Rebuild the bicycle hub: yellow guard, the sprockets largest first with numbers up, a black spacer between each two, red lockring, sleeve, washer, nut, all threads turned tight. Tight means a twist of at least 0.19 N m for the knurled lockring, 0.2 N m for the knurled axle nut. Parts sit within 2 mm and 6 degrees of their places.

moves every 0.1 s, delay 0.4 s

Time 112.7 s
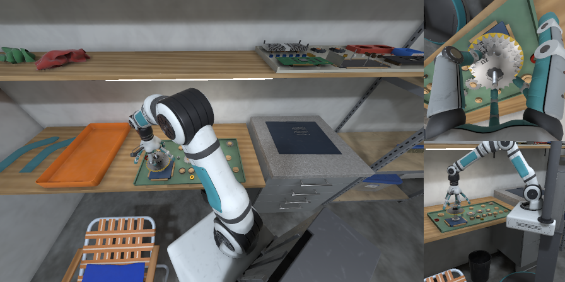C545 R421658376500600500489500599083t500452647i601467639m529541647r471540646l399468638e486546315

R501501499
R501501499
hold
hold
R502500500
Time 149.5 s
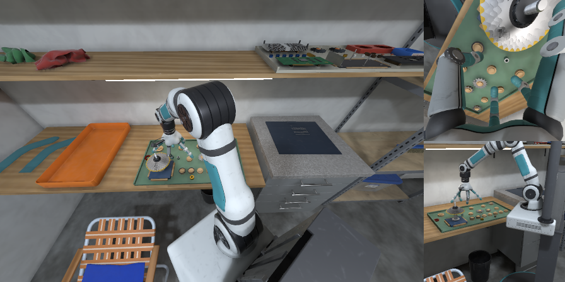C545 R448657387499600500517500599074t500455647i613464629m526536646r474537647l388463629e497541315

R543523515501506499500
R535522512501506500500
R525521508500506500500
R514517504500505500500
R507511502501504499500
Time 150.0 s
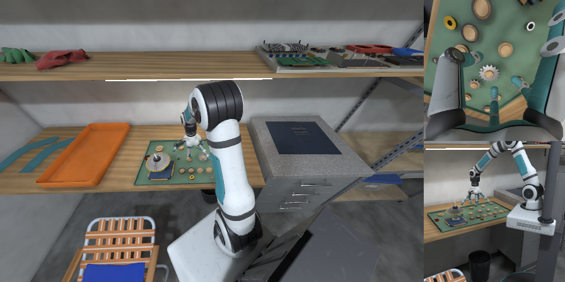C545 R473670396500600499528501596074t500455647i613464629m526536646r474537647l388463629e503544323

R502505500
R500501499500500500500
hold
hold
R501499499
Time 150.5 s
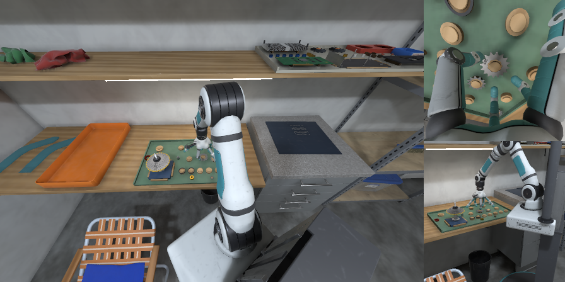C545 R484680401500600500538500593074t500455647i613464629m526536646r474537647l388463629e505547330

hold
hold
R500500499
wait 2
R501499499
hold
R501501499
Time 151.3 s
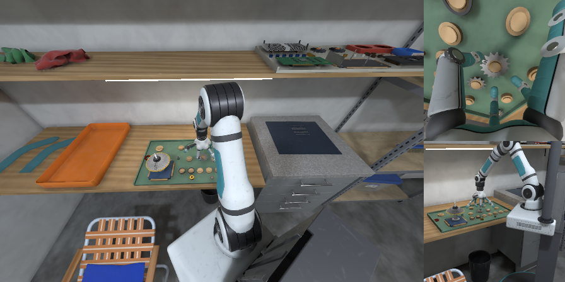C545 R484681401500600500538500593074t500455647i613464629m526536646r474537647l388463629e505547330

R500505499
R500510500
R500514500
R501514500
R501510500
R501505500
hold
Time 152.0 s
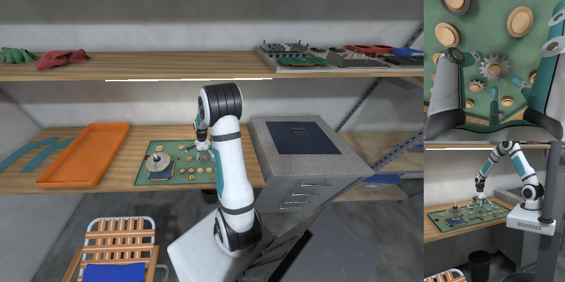C545 R484684401500600500538500593074t500455647i613464629m526536646r474537647l388463629e505548332

hold
Rt500502500m499499500r501498500
Rt500505500m497496500r503495500
Rt500509500m495493500r505493500
Rt500505500m497496500r503496500
Rt500505500m497496500r503496500
Rt500503499i499500501m499498499r502498499l501500501
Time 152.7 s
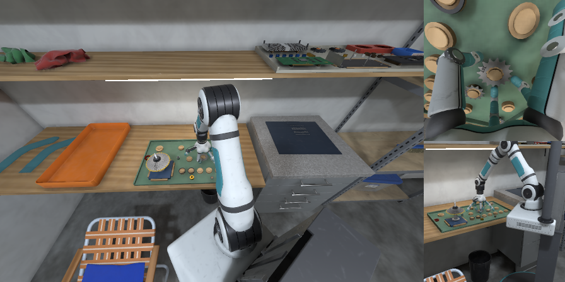C545 R484688401500600500538500593072t500456647i613464629m526535646r474536647l388463629e504551334

Ri496501504l503501503
R500498499i494502505
R500497499i496501504m498498499l504501504
R501494500l505502504
R501492500i497501502
R501488500i499500501l502501502
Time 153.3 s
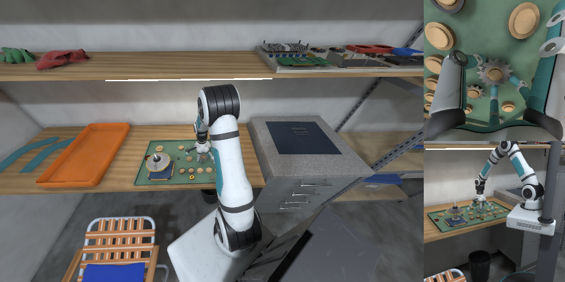C545 R484688401500600500538500593063t500461647i610464632m524532647r477532647l389464631e504550334

R500486499l501500501
R500487499i499501501
R500490499i501500499l500500499
R501493500l500500499
Ri500500499l501500500
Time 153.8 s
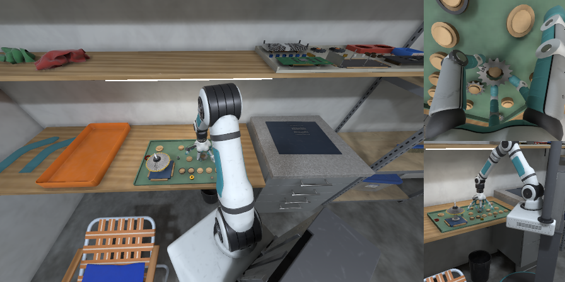C545 R484684401500600500538500593063t500461647i607465634m524532647r477532647l393465635e505549332

Ri498500501
hold
R500499499
R499494499
R496488498
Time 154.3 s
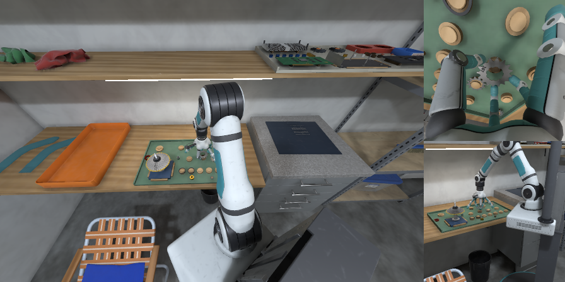C545 R484680401500600500538500593063t500461647i606466635m524532647r477532647l395466635e505547330

R487480494
R477474490
R468472486
R461473485
R459474484
R459475484
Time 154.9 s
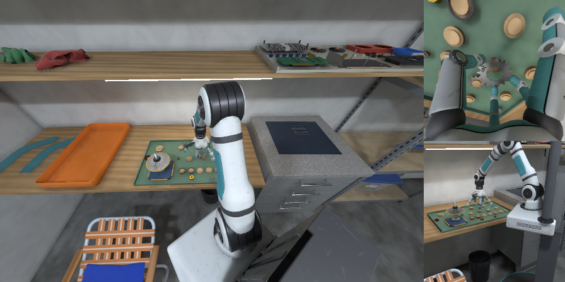C545 R481676400500600500538500593063t500461647i605465635m523532647r477532647l395466635e505546327

R459475484
R459475483
R459474483
R459474484
R459476484
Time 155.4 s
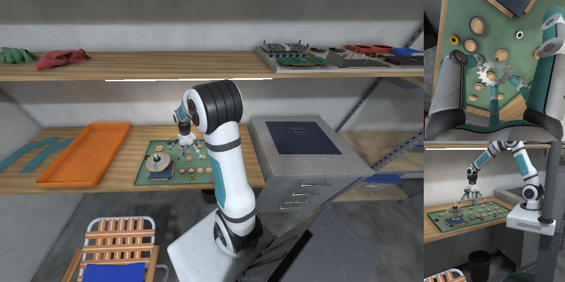C545 R461662392500600500538500593063t500461647i605465635m523532646r477532647l396466635e501542318

R459479484
R462485485
R467491487
R475504490
R482517492
